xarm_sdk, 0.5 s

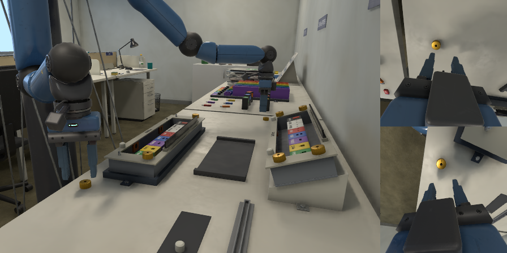R 309 -365 858, 0 1 -100, 85 53 0, 44. L 608 444 860, 0 0 -100, 11 -99 0, 44. Base. Camera 707 -821 1118, -31 91 -27, 95 33 2
right.set_servo_cartesian([309.2, -364.5, 858.4, 179.9, -0.3, 121.7])
right.set_gripper_position(394)
left.set_servo_cartesian([607.6, 444.3, 859.6, -180.0, -0.1, 6.2])
left.set_gripper_position(394)
base.move(0.0, 0.0, 0.0)

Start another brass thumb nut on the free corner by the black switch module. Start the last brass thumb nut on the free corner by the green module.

right.set_servo_cartesian([309.2, -362.2, 859.5, 180.0, -0.1, 121.7])
left.set_servo_cartesian([607.6, 446.5, 858.3, -180.2, -0.1, 6.2])
base.move(-5.1, 51.8, -2.6)
